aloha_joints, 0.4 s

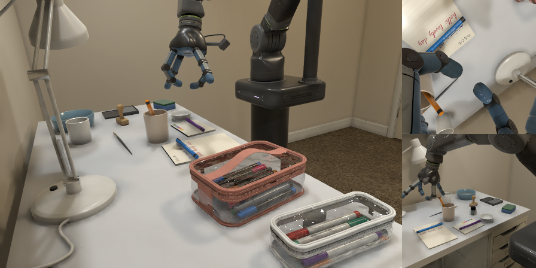R joints -79 50 -75 91 -117 -64 167, 529 314 188, 25 21 -94, 96 8 27, 25, tips 0 -21 132, 114 0 130, 0 19 131, -112 0 131. Camera 807 1006 329, -39 -86 -34, -90 43 -6
[-1.378, 0.876, -1.303, 1.588, -2.035, -1.113, 2.918, 0.16, 0.000, -0.021, 0.132, 0.114, 0.000, 0.130, 0.000, 0.019, 0.131, -0.112, 0.000, 0.131]

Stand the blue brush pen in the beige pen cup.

[-1.319, 1.022, -1.173, 1.527, -2.016, -1.077, 2.825, 0.18, 0.000, -0.022, 0.133, 0.115, 0.000, 0.129, 0.000, 0.022, 0.133, -0.115, 0.000, 0.128]
